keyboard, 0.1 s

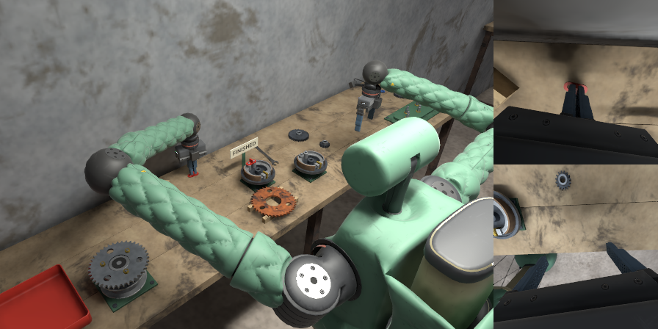R 470 781 1346, 0 100 0, 61 0 79, 110. L -210 936 1227, 0 100 -1, 86 0 51, 4. Camera 1777, 0 59 80, 100 0 0

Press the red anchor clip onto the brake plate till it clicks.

L> r6 x3
